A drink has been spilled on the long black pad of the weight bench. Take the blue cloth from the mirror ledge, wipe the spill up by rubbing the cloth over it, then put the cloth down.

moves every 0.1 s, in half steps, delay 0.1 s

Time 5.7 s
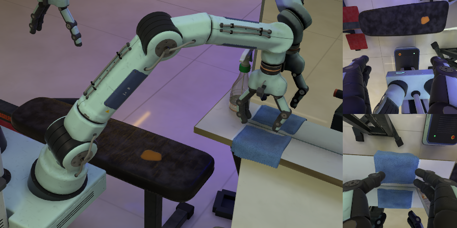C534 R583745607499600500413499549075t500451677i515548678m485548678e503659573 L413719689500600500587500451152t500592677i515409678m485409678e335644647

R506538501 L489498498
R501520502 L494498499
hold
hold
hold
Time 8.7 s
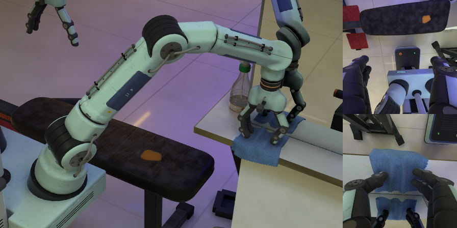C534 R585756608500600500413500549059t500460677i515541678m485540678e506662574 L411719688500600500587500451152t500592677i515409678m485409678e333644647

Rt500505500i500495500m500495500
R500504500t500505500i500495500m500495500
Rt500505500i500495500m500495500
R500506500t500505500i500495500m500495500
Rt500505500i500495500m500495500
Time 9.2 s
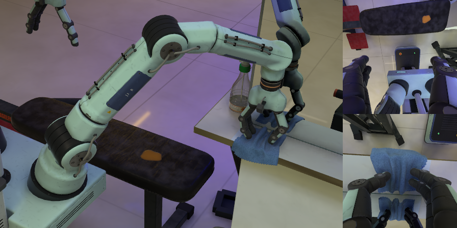C534 R585756608500600500413500549045t500466677i515535678m485534678e506662574 L411719688500600500587500451152t500592677i515409678m485409678e333644647

Rt500505500i500495500m500495500
Rt500505500i500495500m500495500
Rt500505500i500495500m500495500
Rt500505500i500495500m500495500
Rt500505500i500495500m500496500
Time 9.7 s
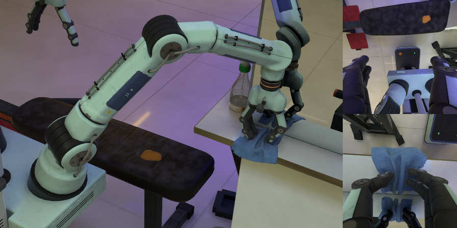C534 R585756608500600500413500549030t500474676i515527678m485526678e506662574 L411719688500600500587500451152t500592677i515409678m485409678e333644647

Rt500505500i500495500m500496500
Rt500504500i500495500m500496500
Rt500504500i500495500m500496500
Rt500504500i500496500m500496500
Rt500504500i500496500m500496500
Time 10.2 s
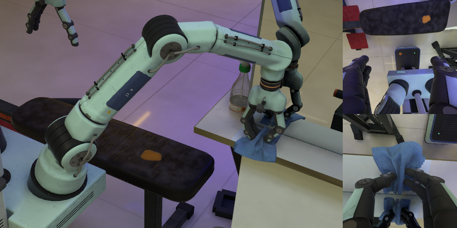C534 R585756608500600500413500549018t500480676i515521678m485521678e506662574 L411719688500600500587500451152t500592677i515409678m485409678e333644647

Rt500504500i500496500
Rt500504500i500496500m500496500
Rt500504500i500496500
Rt500504500i500496500m500496500
Rt500499500i500495500m500496500
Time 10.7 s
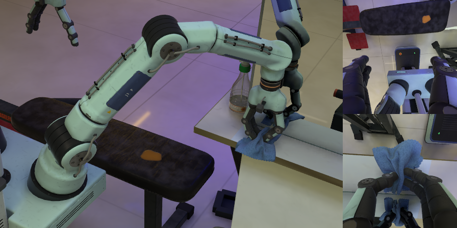C534 R585756608500600500413500549010t500485677i515517678m485517678e506662574 L411719688500600500587500451152t500592677i515409678m485409678e333644647

Rt500499500i500495500m500495500
Ri500494500m500495500
Ri500494500m500494500
Ri500494500m500494500
Ri500496499m500493499
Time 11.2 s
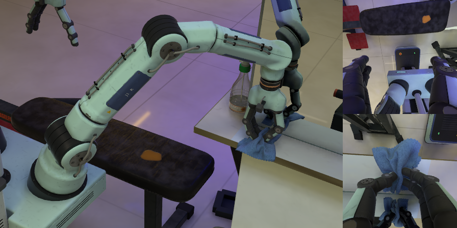C534 R585756608500600500413500549008t500482677i515512679m485513679e506661574 L411719688500600500587500451152t500592677i515409678m485409678e333644646

Ri500499499m500493499
Rt500510496i500491496m500492496
R500506497t500521491i500483493m500484493
Rt500530484i500475488m500477488
hold
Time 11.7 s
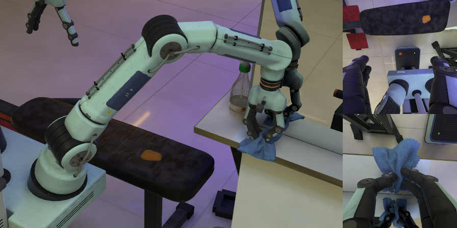C534 R585756608500600500413500549003t500484676i515509678m485510678e506661574 L411719688500600500587500451152t500592677i515409678m485409678e333644647

hold
hold
hold
R499492498
R497480500
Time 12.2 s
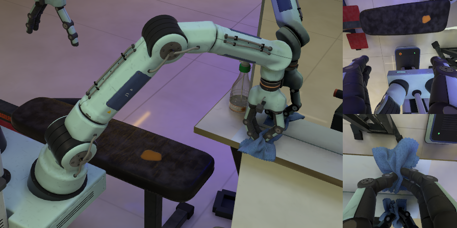C534 R585756607500600500413500549002t500485676i515509678m485510678e506661574 L411719688500600500587500451152t500592677i515409678m485409678e333644647

R491456502
R482434503
R466422511
R445424523
R427442536
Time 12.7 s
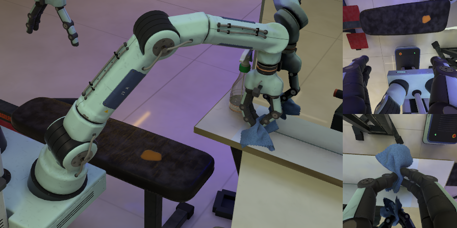C534 R577739610501600501413500549002t500485676i515509678m485510678e498656570 L411719688500600500587500451152t500592677i515409678m485409678e333644647

R415466546
R407486549
R404498551
R405502553
R406502555
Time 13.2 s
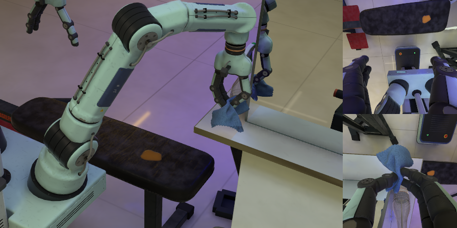C534 R555735622501600500413501549002t500485676i515509678m485510678e489650565 L411719688500600500587500451152t500592677i515409678m485409678e333644647

R409506555
R408510558
R411518561
R416526562
R423534564
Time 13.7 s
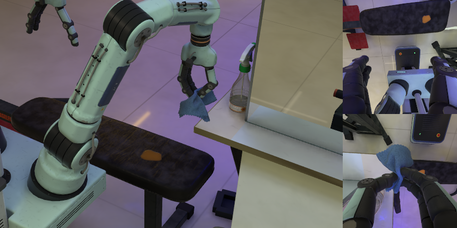C534 R531738637501600500413501549002t500485676i515509678m485510678e484648564 L411719688500600500587500451152t500592677i515409678m485409678e333644647

R427540566
R434550569
R440556570
R448562571
R455566571
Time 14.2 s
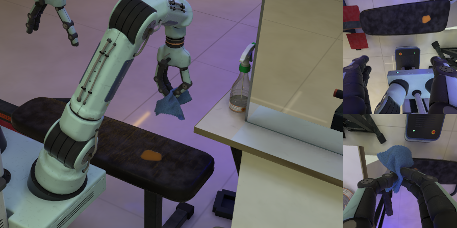C534 R513751656500600500413500549002t500485676i515509678m485510678e486649576 L411719688500600500587500451152t500592677i515409678m485409678e333644647

R461572569
R466576568
R470578567
R471576569
R472576570
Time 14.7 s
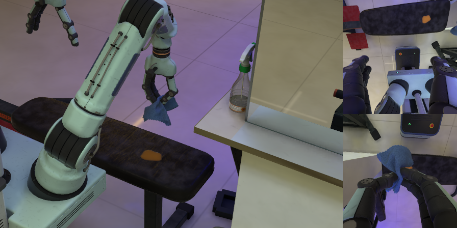C534 R503771674500600499413500549002t500485676i515509678m485510678e490656597 L411719688500600500587500451152t500592677i515409678m485409678e333644646

R473578567
R473580567
R474582566
R476584562
R477588557
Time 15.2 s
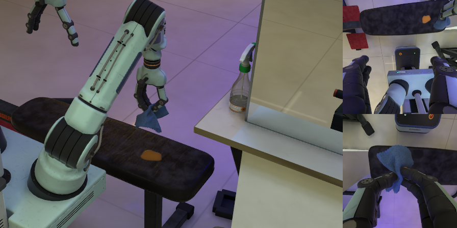C534 R495793692500600499413500549002t500485676i515509678m485510678e491669620 L411719688500600500587500451152t500592677i515409678m485409678e333644646

R481592551
R483594548
R485598541
R488602534
R492604526
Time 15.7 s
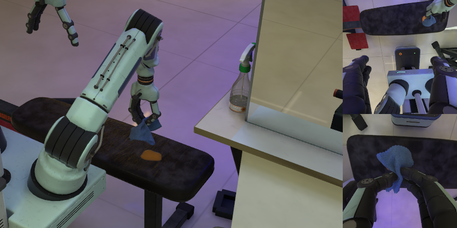C534 R489818705500600499413500549002t500485676i515509678m485510678e490687639 L411719688500600500587500451152t500592677i515409678m485409678e333644646

R496602518
R500592510
R502578506
R501554502500498500500
R503534500
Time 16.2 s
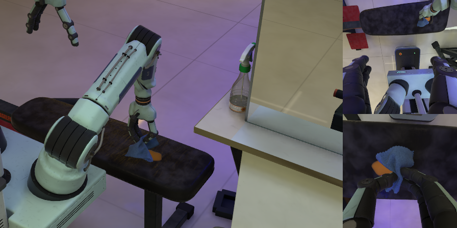C534 R488843709499600499413500549002t500485676i515509678m485510678e489707651 L411719688500600500587500451152t500592677i515409678m485409678e333644646

R502516499
hold
hold
hold
hold
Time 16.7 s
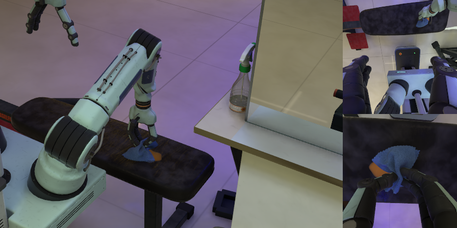C534 R488846709500600499413500549002t500485676i515509678m485510678e489709651 L411719688500600500587500451152t500592677i515409678m485409678e333644647

R501504502
R501510502
R500512500
R500512500
R500510500
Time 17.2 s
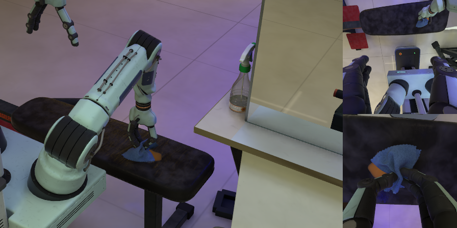C534 R488847709500600499413500548002t500485676i515509678m485510678e489710652 L411719688500600500587500451152t500592677i515409678m485409678e333644647

R500512500
R502512499
R502514499
R500500500
hold
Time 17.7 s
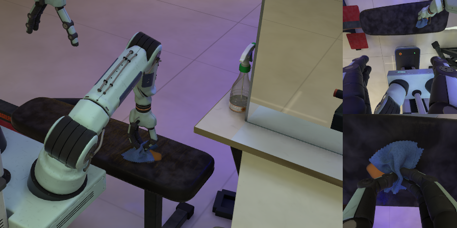C534 R488850709500600499413500549002t500485676i515509678m485510678e489712652 L411719688500600500587500451152t500592677i515409678m485409678e333644647

hold
hold
hold
hold
hold
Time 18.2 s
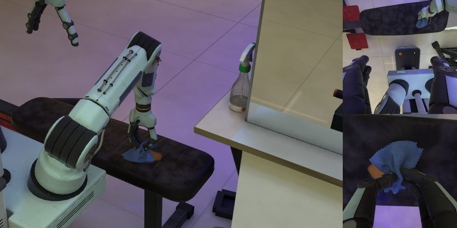C534 R488849709500600499413500549002t500485676i515509678m485510678e489712652 L411719688500600500587500451152t500592677i515409678m485409678e333644647

R502502486
R503504468
R521504452
R547502443
R568504447
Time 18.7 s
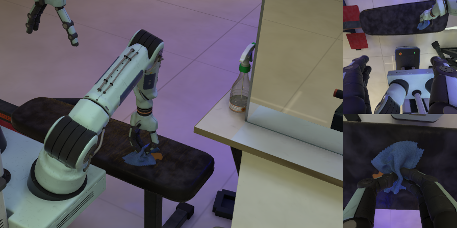C534 R491850702500600500413500548002t500485676i515509678m485510678e491709650 L411719688500600500587500451152t500592677i515409678m485409678e333644647

R580504460
R578504487
R571504522
R534504549
R489504566
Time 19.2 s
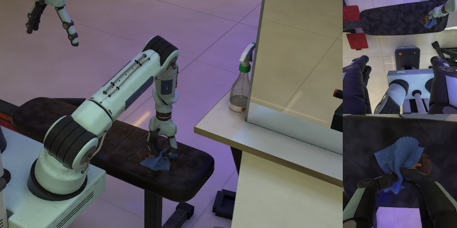C534 R509850698499600499413500549002t500485676i515509678m485510678e502710643 L411719688500600500587500451152t500592677i515409678m485409678e333644647

R448504564502500499500
R426504552
R419504528
R416504500
R445504469
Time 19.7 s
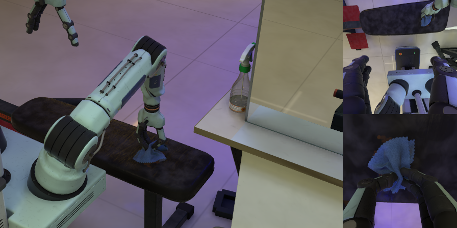C534 R495850710500600500413500549002t500485676i515509678m485510678e494715651 L411719688500600500587500451152t500592677i515409678m485409678e333644647

R494504442
R540504433
R566504441
R580506463
R585506484
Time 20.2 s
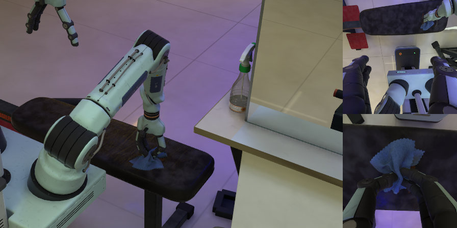C534 R499850697500600500413500549002t500485676i515509678m485510678e496708647 L411719688500600500587500451152t500592677i515409678m485409678e333644647

R564504515
R521506549
R473506565
R439504562
R421504544
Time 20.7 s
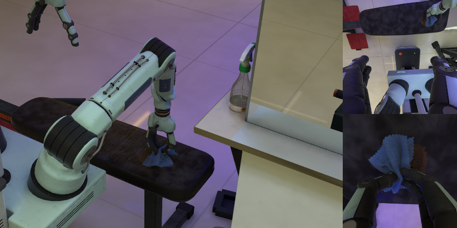C534 R505850705500600499413500549002t500485676i515509678m485510678e500713646 L411719688500600500587500451152t500592677i515409678m485409678e333644647

R413504527
R436504495
R475504459
R520504440
R556504441
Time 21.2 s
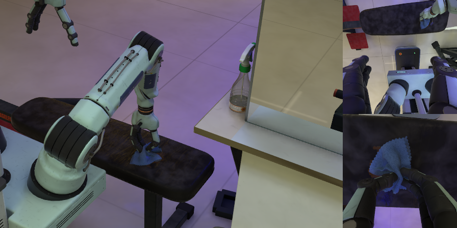C534 R491850704500600500413500548002t500485676i515509678m485510678e491711651 L411719689500600500587500451152t500592677i515409678m485409678e333644647

R578506454
R587506470
R562504499
R519506536
R474506556
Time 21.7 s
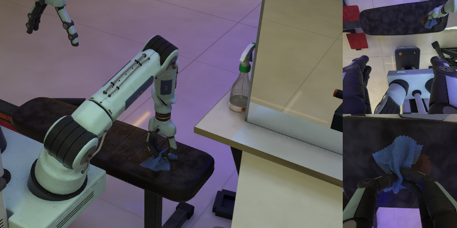C534 R508850699500600500413500549002t500485676i515509678m485510678e502711644 L411719688500600500587500451152t500592677i515409678m485409678e333644647

R441504558
R420504547
R414504531
R448504506
R506504478
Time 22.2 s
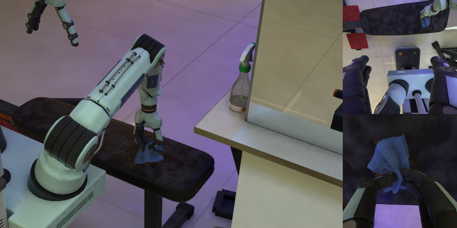C534 R492850709500600500413500549002t500485676i515509678m485510678e492713651 L411719688500600500587500451152t500592677i515409678m485409678e333644647

R555506460
R575506454
R581506455
R583506458
R589506462
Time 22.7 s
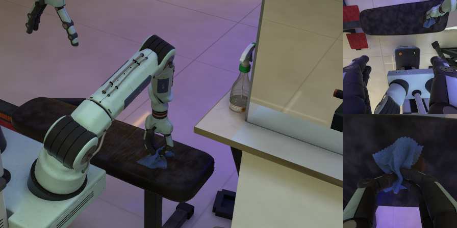C534 R507850699500600500413500549002t500485676i515509678m485510678e500711645 L411719688500600500587500451152t500592677i515409678m485409678e333644646

R589506466
R579506476
R564506485
R541506492
R519506496
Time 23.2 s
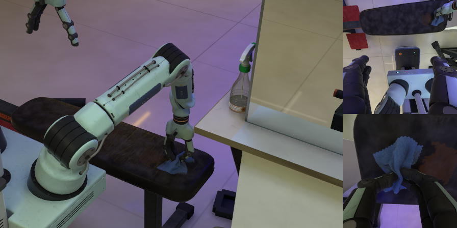C534 R526850693500600500413500549002t500485676i515509678m485510678e511713637 L411719688500600500587500451152t500592677i515409678m485409678e333644647

hold
hold
R502492499500500500500
R500480497
R498456497
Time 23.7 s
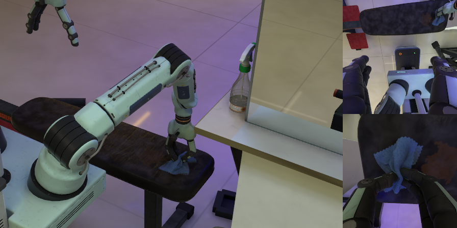C534 R527848692500600500413500549002t500485676i515509678m485510678e512712635 L411719688500600500587500451152t500592677i515409678m485409678e333644647

R495432496
R491410492
R488400487
R488394484
R489392478
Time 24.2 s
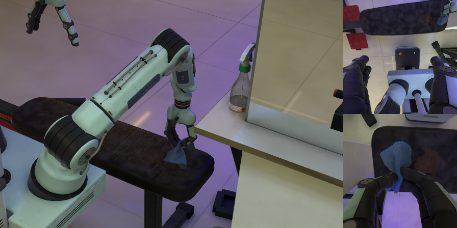C534 R525828690500600500413500549002t500485676i515509678m485510678e510697630 L411719688500600500587500451152t500592677i515409678m485409678e333644647

R490394473
R489396468
R490398463
R490398460
R492400456
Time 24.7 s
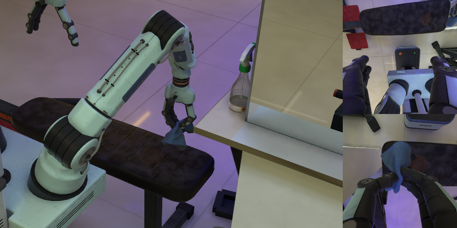C534 R522800681500600501413500549002t500485676i515509678m485510678e505677615 L411719688500600500587500451152t500592677i515409678m485409678e333644647

R491402452
R492406449
R494406445
R494406442
R494406442
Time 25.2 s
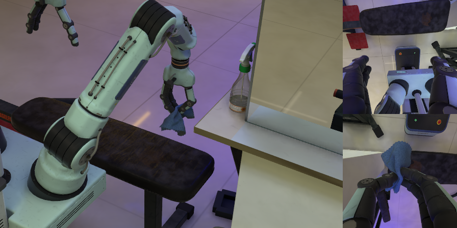C534 R520774668500600501413500549002t500485676i515509678m485510678e498661596 L411719688500600500587500451152t500592677i515409678m485409678e333644647

R499410441
R505410439
R517414435
R528418434499500498500
R543428433
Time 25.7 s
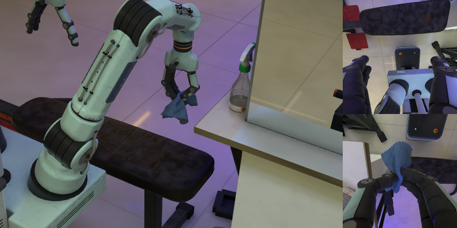C534 R521750651500600501413500549002t500485676i515509678m485510678e489651575 L411719688500600500587500451152t500592677i515409678m485409678e333644647

R556436431
R570448433
R578460437498502501500
R586472441
R590482443
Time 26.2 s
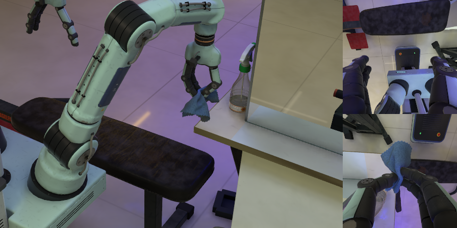C534 R538735633500600501413500549002t500485676i515509678m485510678e485648564 L411719688500600500587500451152t500592677i515409678m485409678e333644647

R595490447
R597494450
R597494450
R596496451
R596504451
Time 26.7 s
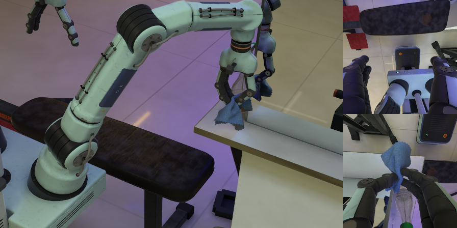C534 R564733619500600501413500549002t500485676i515509678m485510678e492652566 L411719688500600500587500451152t500592677i515409678m485409678e332644646

R593518451
R579544459
R559570469
R534580482
R514574492
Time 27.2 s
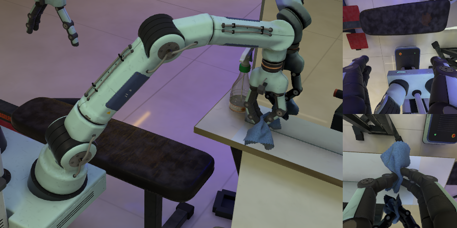C534 R585744608500600500413500549002t500485676i515509678m485510678e504660572 L411719688500600500587500451152t500592677i515409678m485409678e332644646

R502554499
R498534501
R498516501
hold
hold
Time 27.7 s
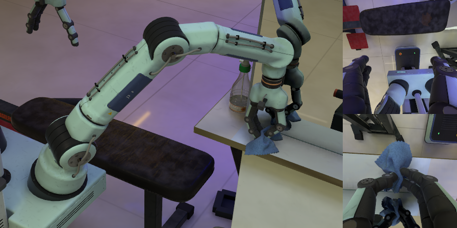C534 R586754608500600500413500549002t500485676i515509678m485510678e507662572 L411719688500600500587500451152t500592677i515409678m485409678e333644647

hold
hold
Rt500518491i500487493m500487493
Rt500495498i500510499m500510499
R500500500t500475501i500524501m500524501
